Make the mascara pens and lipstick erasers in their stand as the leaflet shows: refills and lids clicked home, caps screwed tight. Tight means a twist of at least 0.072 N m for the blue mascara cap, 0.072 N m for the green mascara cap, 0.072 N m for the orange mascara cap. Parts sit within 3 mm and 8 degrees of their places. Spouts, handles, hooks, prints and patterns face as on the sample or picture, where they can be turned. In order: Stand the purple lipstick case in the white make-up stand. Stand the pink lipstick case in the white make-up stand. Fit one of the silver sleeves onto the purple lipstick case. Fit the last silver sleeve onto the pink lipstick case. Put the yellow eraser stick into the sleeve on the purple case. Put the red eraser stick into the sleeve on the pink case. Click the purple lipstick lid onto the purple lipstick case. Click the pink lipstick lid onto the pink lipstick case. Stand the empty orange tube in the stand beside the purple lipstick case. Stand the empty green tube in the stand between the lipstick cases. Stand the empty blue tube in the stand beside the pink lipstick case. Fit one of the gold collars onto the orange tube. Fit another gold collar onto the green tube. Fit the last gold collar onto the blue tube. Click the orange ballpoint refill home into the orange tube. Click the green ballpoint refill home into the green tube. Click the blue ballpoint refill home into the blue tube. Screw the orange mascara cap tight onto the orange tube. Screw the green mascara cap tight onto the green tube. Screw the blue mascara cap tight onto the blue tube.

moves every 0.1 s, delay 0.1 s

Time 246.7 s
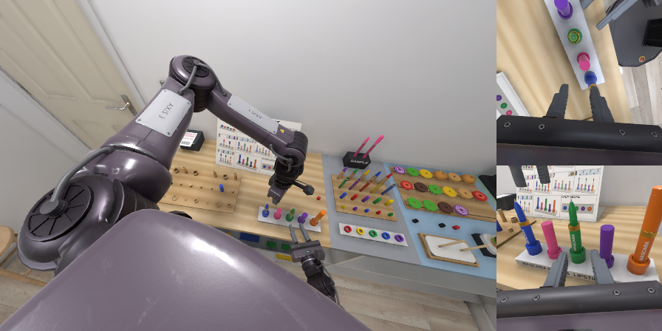C553 R548677305483522596599500517034e598609202 L526655325500600500443500417032e468547339 E534553

R499500500 L449504515500482500500
L449505514500482500500
L449505514500482500500e447509492
L448504515500481501500
R500499499 L448505514500481501500e448509483
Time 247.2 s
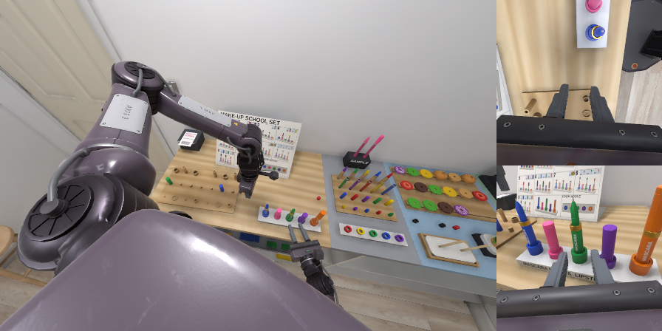C553 R548677305483522596599500517034e597609202 L501657333501600500472500404032e438549338 E534553

L449505514500482500500e449510479
Re501499504 L449505514500482500500
L450505515501482501500
L450505515501482501500
L449506514500482500500
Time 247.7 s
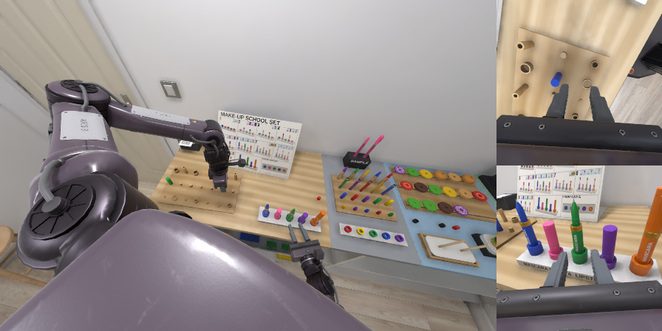C553 R548677305483522596599500517034e598609203 L470661342500600500511500401032e411552325 E534553

L450505514500482500500
L450505514500482500500
L450505514500481501500
L450506514500481501500
L450506515501482500500
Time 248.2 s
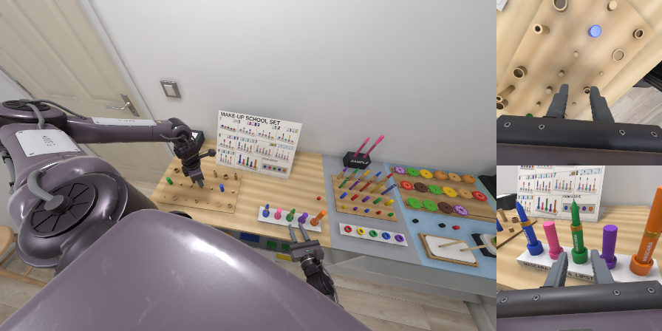C553 R548677305483522596599500517034e598609203 L442664350500600500545500411032e396554310 E534553

L450506515501482500500
L449506514500482500500
L449507514500482501500
L452508514501482501500
L456509512500481500500
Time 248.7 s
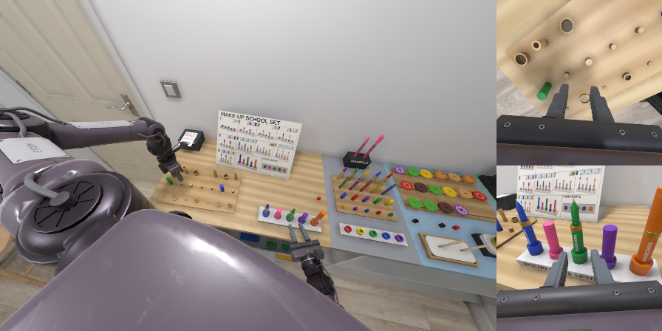C553 R549677305483522596599500517034e599609203 L416668358500600500570500429032e391554303 E534553

L462508510500481500500
L470508508501482501500
L480508505501484501500
L489507502500487500500
L496504500500492500500
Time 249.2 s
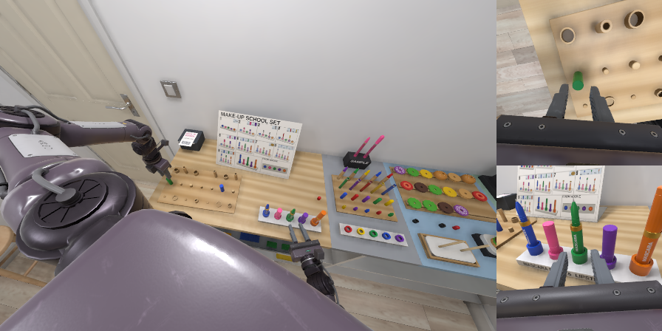C553 R549677305483522596599500517034e599609203 L397674363500600500591500459032e393554306 E534553

L499501499
hold
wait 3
L501499498
L502499498
hold
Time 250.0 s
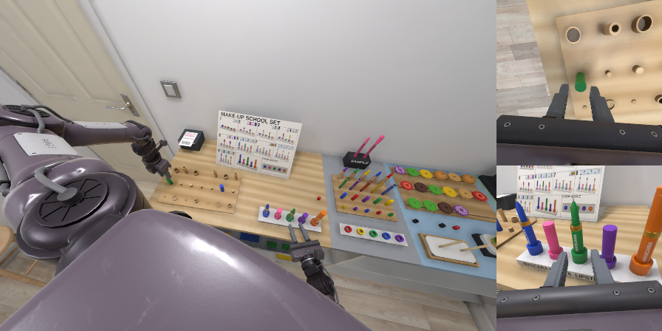C553 R549677305483522596599500517034e599609203 L396675363500600500593500463032e394555307 E534553

hold
R499499502 L501503498
R498499507 L501509498
R497499515 L500516498
R496500520 L500519498
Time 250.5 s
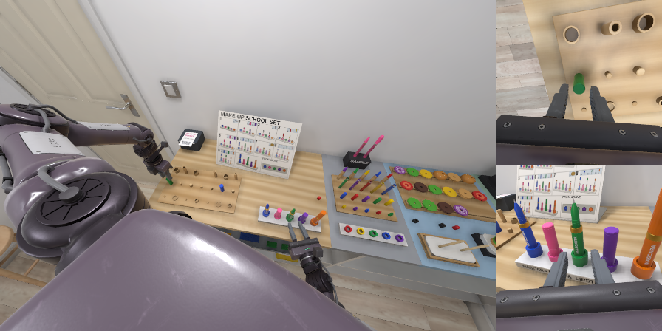C553 R548677308483522596599500517034e598609204 L397678363500600500593500463032e395555309 E534553

R496500521 L500516499
R497499518 L501509499
R498499512 L500503498
R499499506
hold
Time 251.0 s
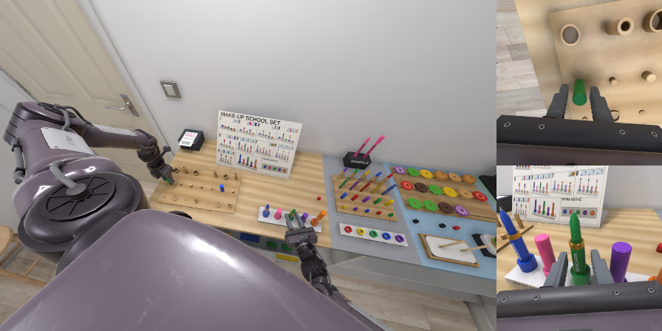C553 R546677317483522596599500517034e595611210 L397684363500600500593500463032e398557312 E534553

hold
R500499499500500500466 L501499499500499500484
hold
hold
hold
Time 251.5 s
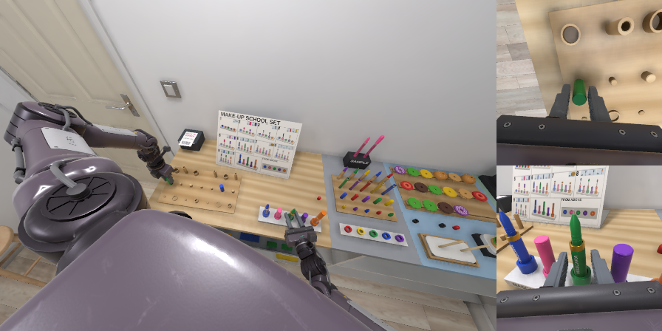C553 R546677318483522596599500517033e595611211 L397684363500600500593500464020e399557313 E534553

hold
hold
L500499498500500500496
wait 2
L500496499
L500492499
L501487499
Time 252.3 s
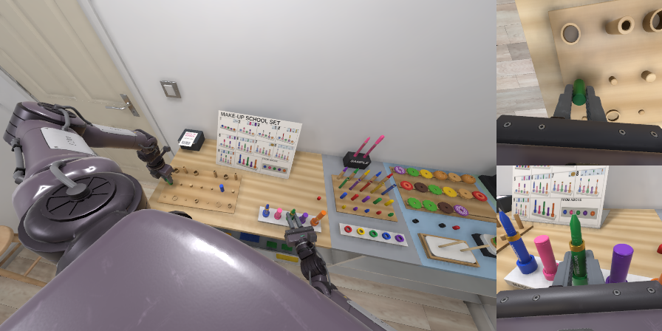C553 R546677318483522596599500517018e595611210 L397684363500600500593500464019e398557313 E534553

L502482498
L509480496500496500500
L518481493500491500500
L529483490500486500500
L538484487500483500500
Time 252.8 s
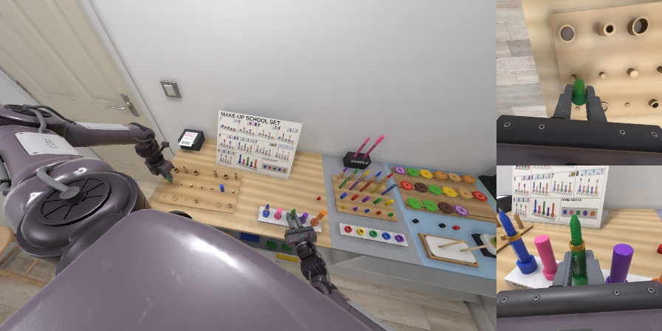C553 R546677318483522596599500517018e595611211 L401675362500600500595500470019e394554306 E534553

L541485486500481500500
L542486485500481500500
L542488485499481500500
L542488485499481500500
L543488485500481500500
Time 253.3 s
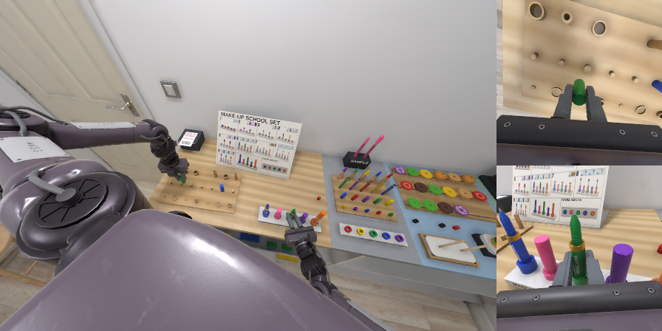C553 R546677318483522596599500517018e595611211 L422668355500600500600500504019e392553304 E534553

L543489485500481500500
L542489485500481500500
L542489485500481500500
L542489485500481500500
L543490485499481500500
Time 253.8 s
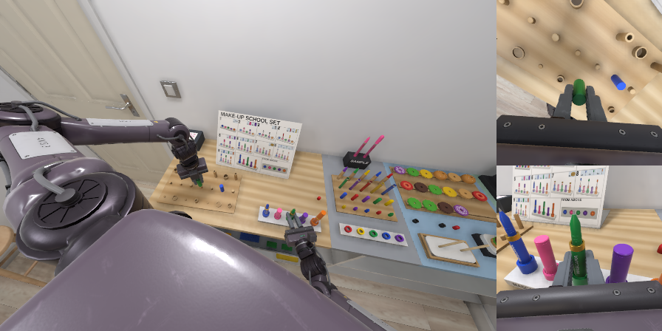C553 R546677318483522596599500517018e595611211 L446662348500600501592500539019e395554309 E534553

L542490485499480500500
L542490485500480500500
L543490485500481500500
L543490485500481500500e529499526
L542490485499481500500e534496526
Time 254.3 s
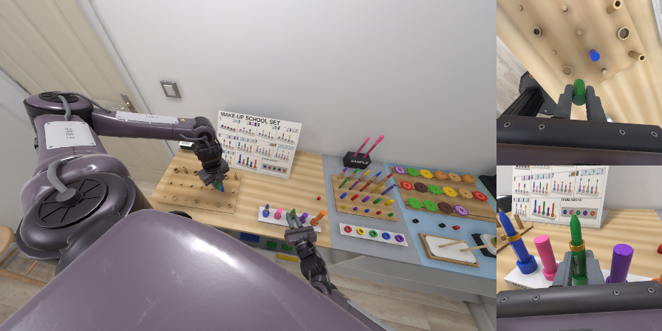C553 R546677318483522596599500517018e595611211 L467657341500600500574500567019e406555321 E534553

L542490485500481500500
L542491485500481501500
L542491484500481501500
L543491485500480500500
L543491485500480500500e544501515
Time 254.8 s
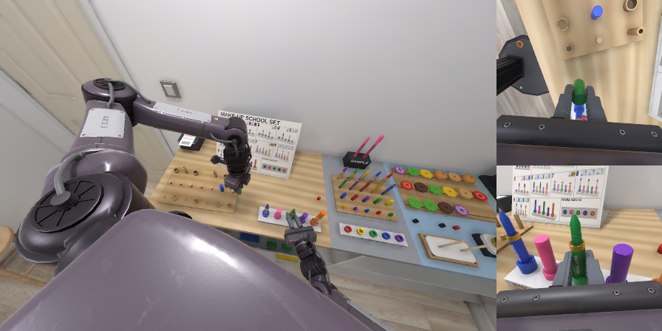C553 R546677318483522596599500517018e594611211 L490652334500600500546500589019e425555333 E534553

L543491485500481500500e545498513
L543492485500481500500e547496510
L542493484500481500500e549490507
L543492485500481500500e548488504
L542494486500481500500e547490500
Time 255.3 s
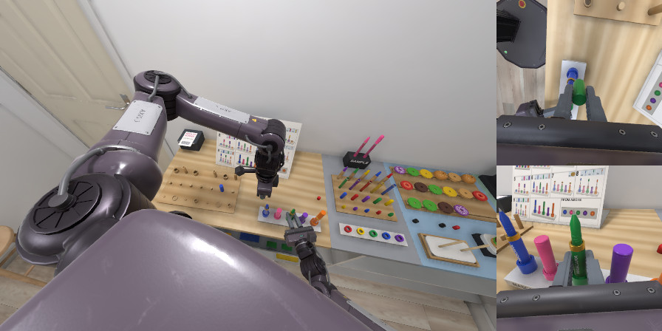C553 R545677318483522596599500517018e594611211 L516648325500600500508500600019e449553340 E534553

L542495486500481500500e545494497
L542497486500481499500e543499494
L539500485500481500500e541501492
L532504488500481500500e536500490
L524508491501481500500e528503491
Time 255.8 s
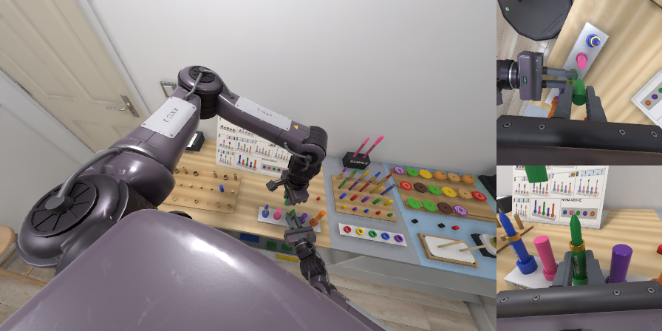C553 R545678318483522596599500517018e593612211 L539647318500600500472500596019e474551337 E534553

L514508495500484499500
L504509498500489499500
L499505499500494500500
hold
L499499499
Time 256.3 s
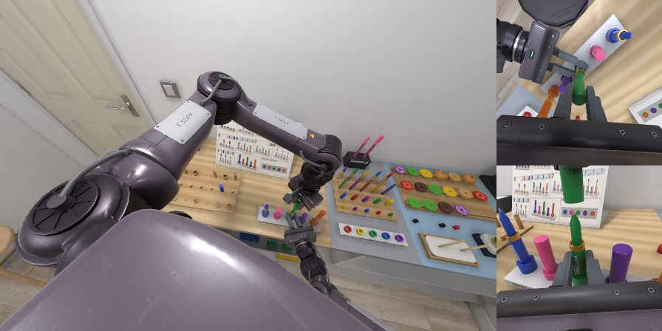C553 R545677318483522596599500517018e594611211 L546650316500600500449500586019e481553335 E534553

hold
hold
hold
L498499500
hold
L498500499
